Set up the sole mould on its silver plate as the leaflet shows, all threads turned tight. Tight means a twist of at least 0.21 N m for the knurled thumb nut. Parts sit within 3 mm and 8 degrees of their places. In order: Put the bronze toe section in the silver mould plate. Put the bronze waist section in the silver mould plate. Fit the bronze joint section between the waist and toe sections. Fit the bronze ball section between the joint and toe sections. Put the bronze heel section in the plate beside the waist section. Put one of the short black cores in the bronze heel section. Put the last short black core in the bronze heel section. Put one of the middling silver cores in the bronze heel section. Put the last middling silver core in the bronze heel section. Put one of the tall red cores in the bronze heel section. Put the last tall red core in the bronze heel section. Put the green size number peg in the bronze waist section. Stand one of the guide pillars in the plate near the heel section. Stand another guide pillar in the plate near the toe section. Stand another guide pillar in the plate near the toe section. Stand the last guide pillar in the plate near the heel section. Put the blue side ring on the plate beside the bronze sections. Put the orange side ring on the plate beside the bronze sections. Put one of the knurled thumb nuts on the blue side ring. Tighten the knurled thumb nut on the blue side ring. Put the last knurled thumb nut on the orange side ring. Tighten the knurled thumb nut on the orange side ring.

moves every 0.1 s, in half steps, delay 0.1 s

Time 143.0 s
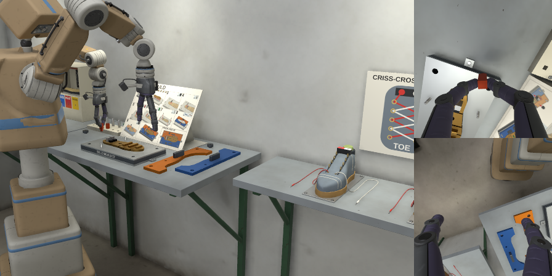C516 R451585591500600500453500588126t500426646i500574647e419495547 L377624738500600500532500595009t500513645i500487646e335534760

L529500422500538500500
L529502424498536500500e566490462
L520508443498528500500e552500468
L513512461500520500500e537506480
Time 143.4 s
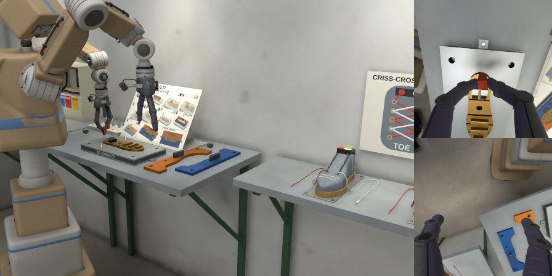C516 R451585591500600500453500588126t500426646i500574647e419496547 L383625723500600500554500584009t500513645i500487646e346532754

L505510482
hold
L498498500498500498500
hold
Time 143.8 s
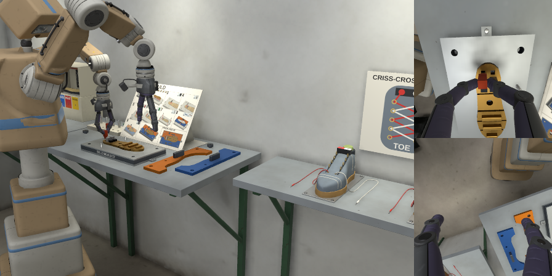C516 R451585591500600500453500588126t500426646i500574647e419495547 L385627718499600500561500579009t500513645i500487646e351533752

hold
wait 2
L496498502
hold
L496498502
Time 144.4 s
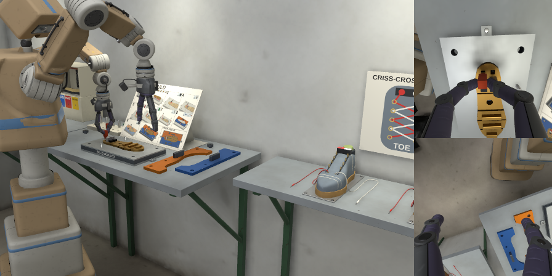C516 R451585591500600500453500588126t500426646i500574647e419495547 L385627718500600499561500579009t500513645i500487646e350534752

hold
hold
hold
L498502498500500502500
L500506498500500504500
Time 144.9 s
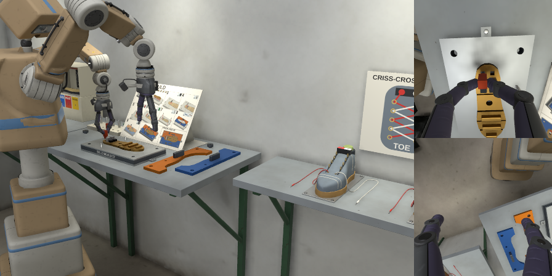C516 R451585591500600500453500588126t500426646i500574647e419495547 L385627719500600499561500579009t500513645i500487646e350534752

L500508500
L498510500
L496508500
L496506500
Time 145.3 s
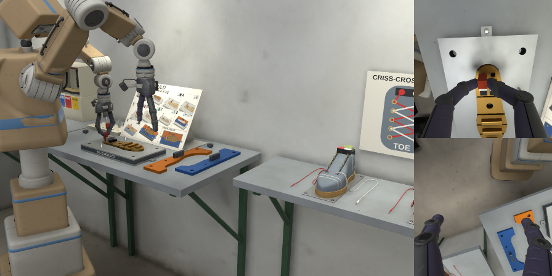C516 R451585591500600500453500588126t500426646i500574647e419495547 L385630719498600499561502579009t500513645i500487646e351535752

L498502500
hold
hold
hold
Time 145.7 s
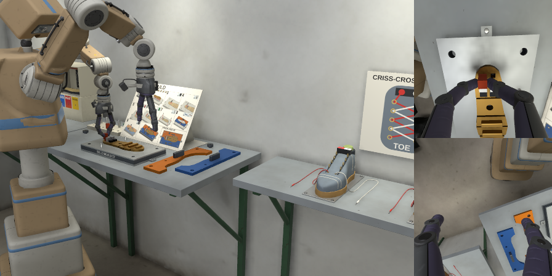C516 R451585591500600500453500588126t500426646i500574647e419495547 L385630719498600499561502579009t500513645i500487646e352536752

L498502498
L498506498
L498508500
L498506500
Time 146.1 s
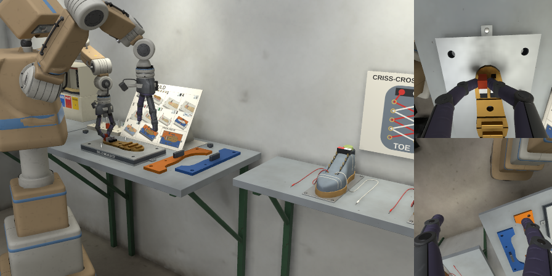C516 R451585591500600500453500588126t500426646i500574647e419495547 L385632719498600499561502579009t500513645i500487646e352536752

hold
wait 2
Lt500492497i500513495
Lt500499500i500501500
Lt500502500i500498500
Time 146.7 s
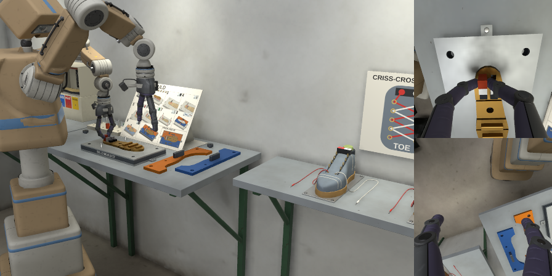C516 R451585591500600500453500588126t500426646i500574647e419495547 L385632719498600499561502579010t500513646i500487646e352537752

Lt500504500i500496500
Lt500507500i500493500
Lt500508500i500493500
Lt500505500i500495500
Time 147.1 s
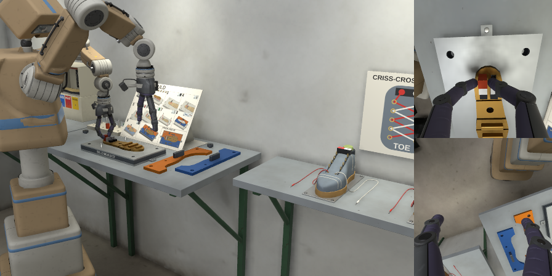C516 R451585591500600500453500588126t500426646i500574647e419495547 L385632719498600499561502579017t500517646i500483646e352537752

Li500498500
hold
hold
L496488502
L496470506500496500500
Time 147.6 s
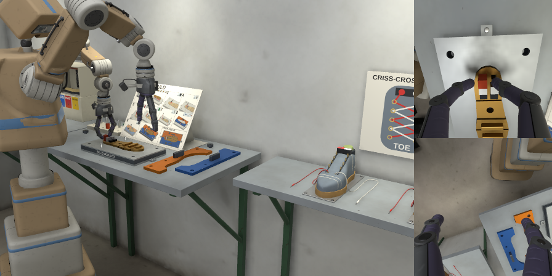C516 R451585591500600500453500588126t500426646i500574647e419495547 L385632719498600499561502579027t500522646i500478646e352537752

L493458520500486500500
L489460543500474500500
L486468561500464500500
L484478567500460500500
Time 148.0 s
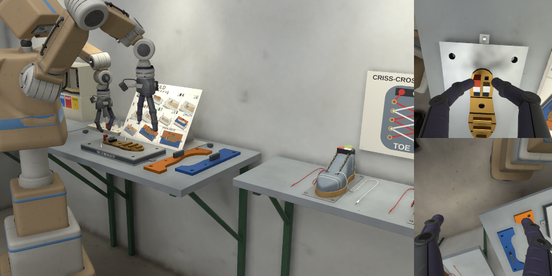C516 R451585591500600500453500588126t500426646i500574647e419495547 L383624727499600499547501588027t500522646i500478646e344533756

L486486565500460500500
L486490565502458500500e463498517
L486494565502460500500e467502514
L486496565502460500500e467504514
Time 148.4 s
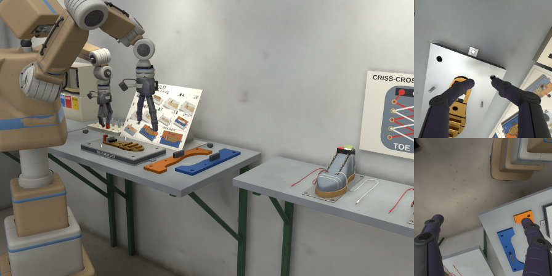C516 R451585591500600500453500588126t500426646i500574647e419496547 L381622740499600499520501598027t500522646i500478646e335533760

L484498565502460500500e467506514
L486500563502460498500e475508510
L486500565502458498500
L486502563500460500500
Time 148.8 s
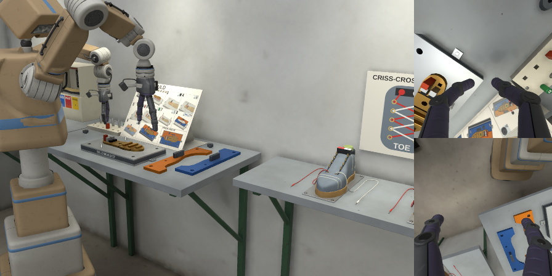C516 R451585591500600500453500588126t500426646i500574647e419496547 L378623753500600499494501600027t500522646i500478646e330534762

L486502563500460500500
L486504563502460500500
L486504563502460500500
L486506563502460500500
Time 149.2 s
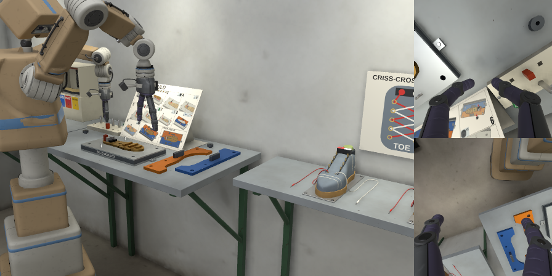C516 R451585591500600500453500588126t500426646i500574647e419496547 L375624766500600499465501594027t500522646i500478646e325537763

L486506563502460500500
L486508563502460500500
L486510563502460500500
L488512563504460500500
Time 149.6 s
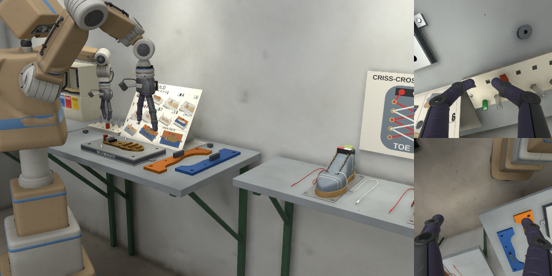C516 R451585591500600500453500588126t500426646i500574647e419496547 L372627782500600498436501577027t500522646i500478646e325540764

L490516555504466500500
L491522543502472500500
L494518526502482500500
hold
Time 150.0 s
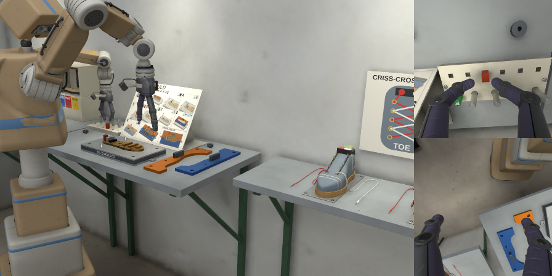C516 R451585591500600500453500588126t500426646i500574647e419496547 L370631792500600499421500562027t500522646i500478646e328543764

hold
hold
hold
hold
L500496494
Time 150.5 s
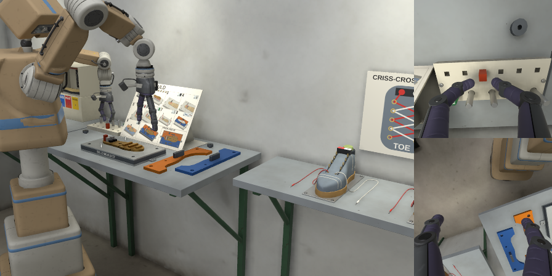C516 R451585591500600500453500588126t500426646i500574647e419496547 L370631792500600500421500562027t500522646i500478646e328543764

hold
L500496496
hold
hold
L498506498
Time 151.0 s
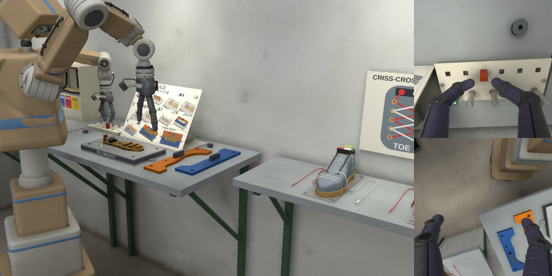C516 R451585591500600500453500588126t500426646i500574647e419496547 L371631792500600500421500562027t500522646i500478646e328543764

L496514498
L496518498
L496516496
L498510496
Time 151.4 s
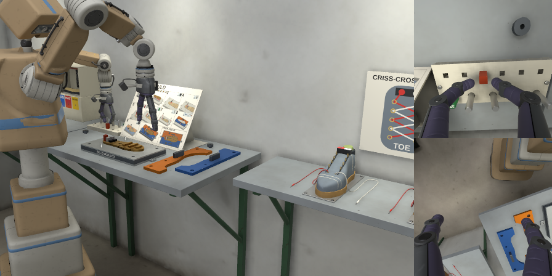C516 R451585591500600500453500588126t500426646i500574647e419496547 L370634792500600500421500562027t500522646i500478646e328545764

L500506498
hold
hold
hold
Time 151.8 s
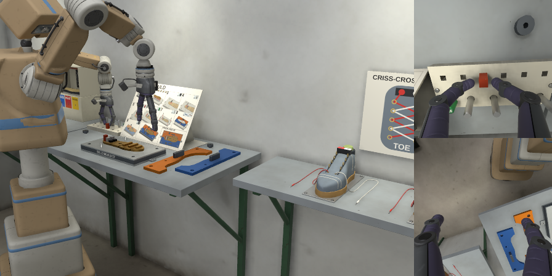C516 R451585591500600500453500588126t500426646i500574647e419496547 L370636792500600500421500562027t500522646i500478646e329546764

hold
hold
L496496498
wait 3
Lt500496500i500504500
hold
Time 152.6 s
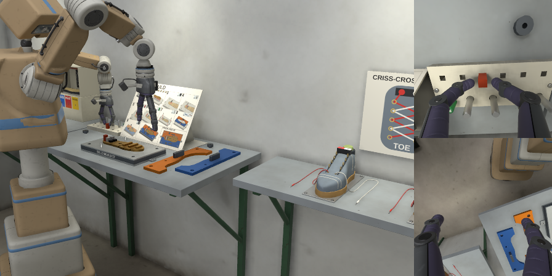C516 R451585591500600500453500588126t500426646i500574647e419496547 L370636792500600500421500562027t500522646i500478646e328546764

Lt500496500i500504500
Lt500496500i500505500
Lt500496500
Lt500496500i500505500
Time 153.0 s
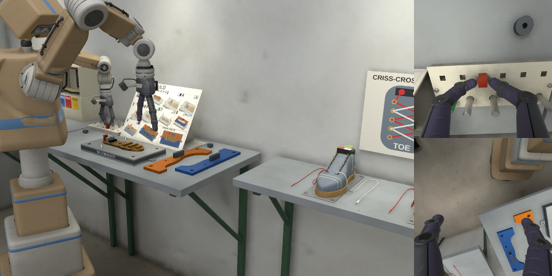C516 R451585591500600500453500588126t500426646i500574647e419496547 L370636792500600500421500562017t500517646i500483646e328546764

Lt500496500i500505500
Lt500499500i500501500
Lt500494497i500510496
Lt500488494i500519491
Lt500483492i500525487
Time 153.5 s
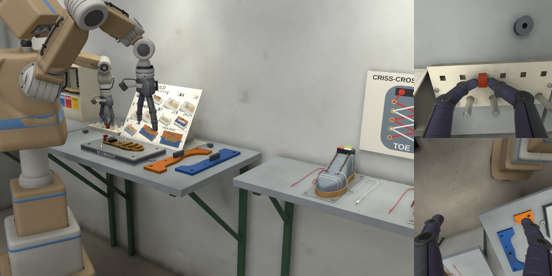C516 R451585591500600500453500588126t500426646i500574647e419496547 L370636792500600500421500562012t500514646i500486647e328546764

hold
L498486496e502488500
L498470496
L504460476
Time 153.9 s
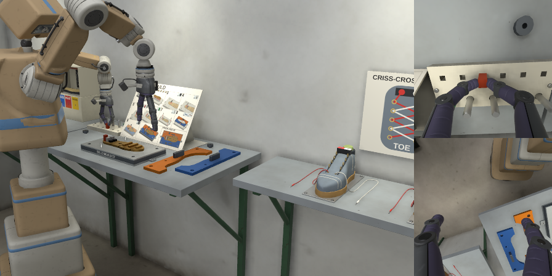C516 R451585591500600500453500588126t500426646i500574647e419496547 L370635792500600500421500562009t500513645i500487646e328544764

L512462441
L518468411
L523472396e498480498
L525478392e514474493
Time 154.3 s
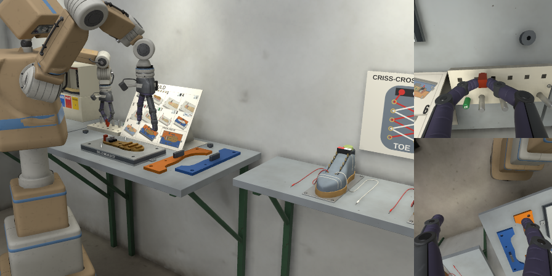C516 R451585591500600500453500588126t500426646i500574647e419496547 L373629782500600501421500562009t500513645i500487646e325541764

L525482388e525478490
L527484388e533478488
L527486388e543476483
L525488388e551480479
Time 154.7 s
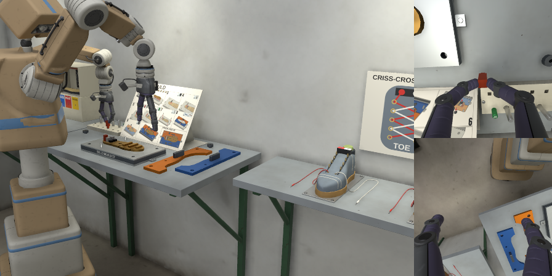C516 R451585591500600500453500588126t500426646i500574647e419495547 L379625757500600501421499562009t500513645i500487646e331535761

L524490386e558486474
L525492390e562494472
L523496392e566498468
L518504411e556500470
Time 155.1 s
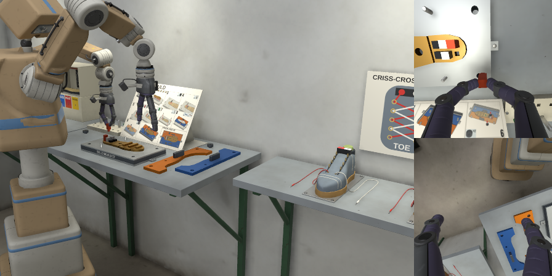C516 R451585591500600500453500588126t500426646i500574647e419495547 L385623734500600501421499562009t500513645i500487646e344533756

L512514439e541508479
L506514466498500498500e525510486
L501506486
hold
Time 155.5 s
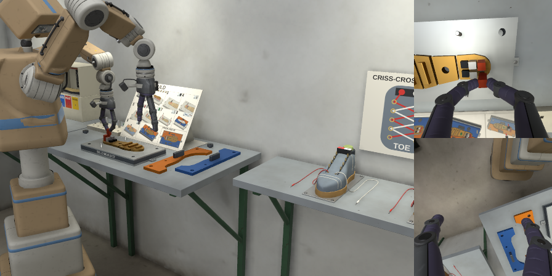C516 R451585591500600500453500588126t500426646i500574647e419495547 L388626723500600501421500562009t500513645i500487646e350534752

hold
hold
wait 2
L498498502
hold
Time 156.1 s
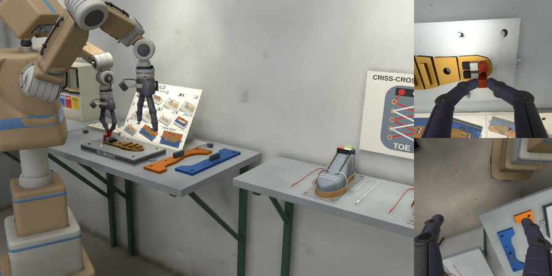C516 R451585591500600500453500588126t500426646i500574647e419495547 L388626722500600500421500562009t500513645i500487646e350534753

hold
L496498500
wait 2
L498502500498500500500
L496506500
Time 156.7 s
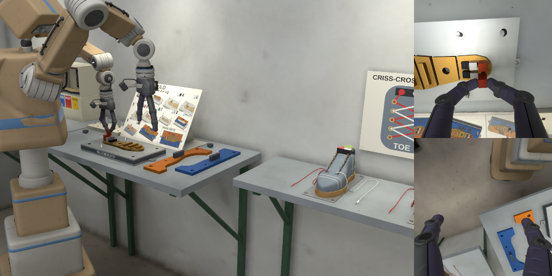C516 R451585591500600500453500588126t500426646i500574647e419495547 L388626723500600500421500562009t500513645i500487646e349534753

L496510502498498500500
L498510500
L498508500
L498506498
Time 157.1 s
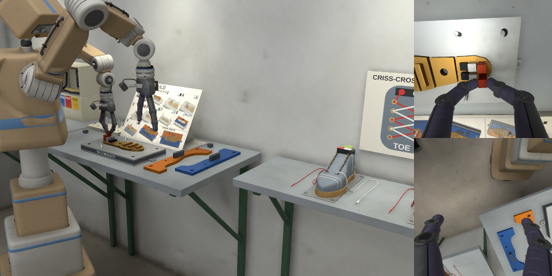C516 R451585591500600500453500588126t500426646i500574647e419495547 L388628723500600499421501561009t500513645i500487646e349536753

hold
L498500500
hold
hold
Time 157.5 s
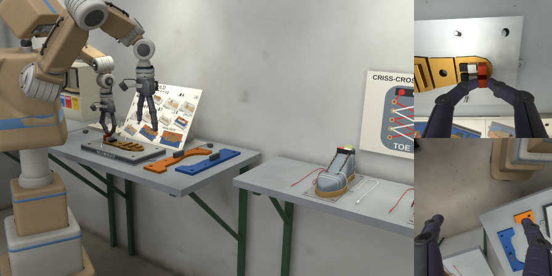C516 R451585591500600500453500588126t500426646i500574647e419495547 L388630723500600499421501561009t500513645i500487646e349536753

L498500500
L498502498
L496502498
L496500500
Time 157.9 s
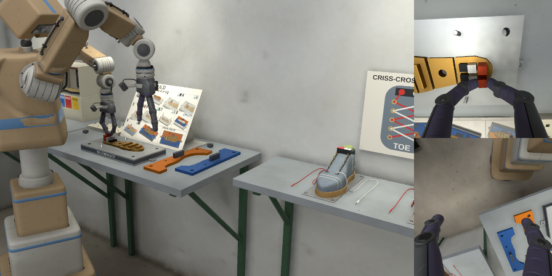C516 R451585591500600500453500588126t500426646i500574647e419495547 L388630723500600499421501561009t500513645i500487646e350537753

L498500500
hold
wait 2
Lt500492497i500513495
Lt500501500i500501500
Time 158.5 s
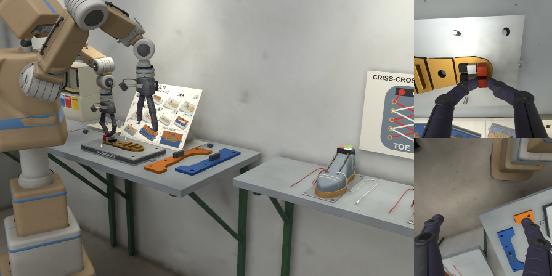C516 R451585591500600500453500588126t500426646i500574647e419495547 L388631723500600499421501561009t500513645i500487646e350537753

Lt500502500i500498500
Lt500504500i500496500
Lt500506500i500492500
Lt500507500i500491500
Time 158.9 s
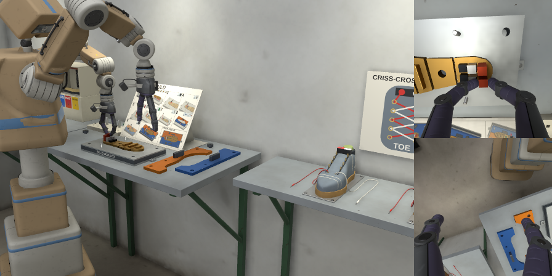C516 R451585591500600500453500588126t500426646i500574647e419495547 L388631723500600499421501561014t500516646i500485646e350537753

Lt500505500
Li500495501
Li500497501
hold
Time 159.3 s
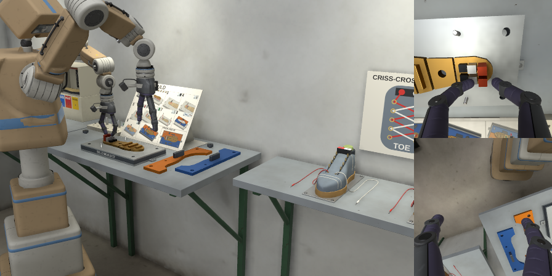C516 R451585591500600500453500588126t500426646i500574647e419495547 L388631723500600499421501561029t500523646i500477646e350537753

L500490504500502498500
L503478512500504498500
L504470534502510498500i500501500
L500472564506518496500
L492476591508526493500i500502500
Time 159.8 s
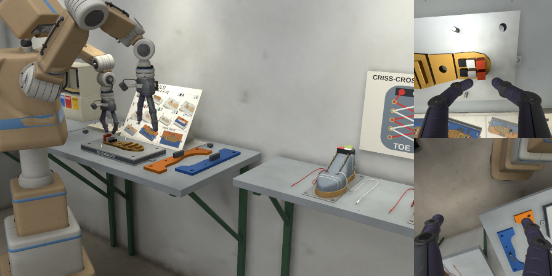C516 R451585591500600500453500588126t500426646i500574647e419495547 L389627728502600499424502565030t500523646i500476647e345534755

L479484604510532493500e438490528
L473490606510534493500e432496529
L477494606507534491500e435502524
L485498605505536492500
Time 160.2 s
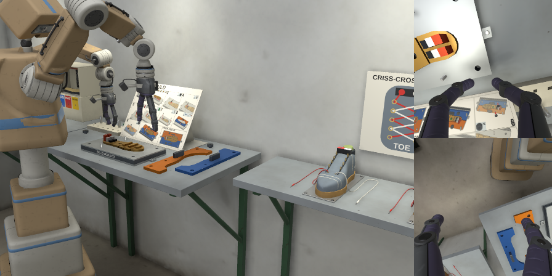C516 R451585591500600500453500588126t500426646i500574647e419495547 L385624749507600504441501581028t500523646i500478647e331534761

L493500611506538494500
L505504610506538494500
L517508607506538494500e506524504
L527512602506536496500e530530498
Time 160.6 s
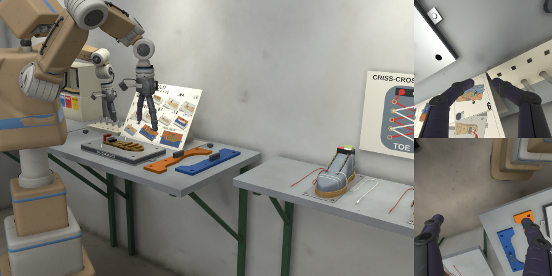C516 R451585591500600500453500588126t500426646i500574647e419495547 L384625770513599504461502592028t500523646i500478647e325535763

L532518596504534496500e553532490
L531524576504528496500
L523528549504520496500
L513522521504510498500
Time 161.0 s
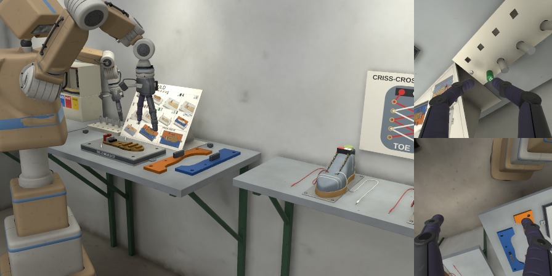C516 R451585591500600500453500588126t500426646i500574647e419495547 L390630791516599501486501599028t500523646i500478647e335543761

L506512506
hold
hold
hold
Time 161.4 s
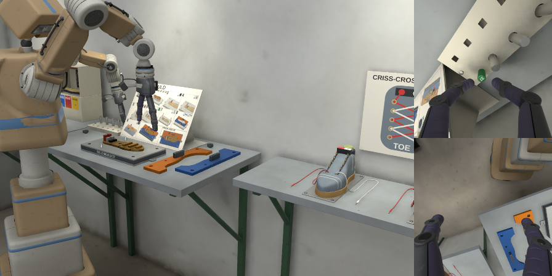C516 R451585591500600500453500588126t500426646i500574647e419495547 L392633793517599502489500599028t500523646i500478647e337544761

hold
L498496496
L498496494
hold
hold
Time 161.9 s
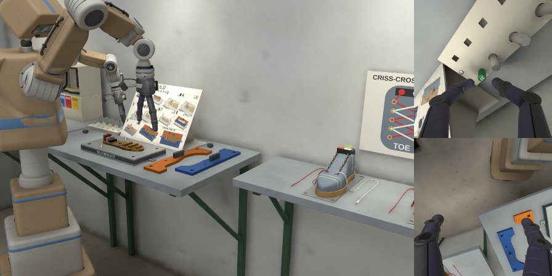C516 R451585591500600500453500588126t500426646i500574647e419495547 L392633793517598502488500599028t500523646i500478647e337544761

hold
L502504496
L502514496
L500518496
L498516498
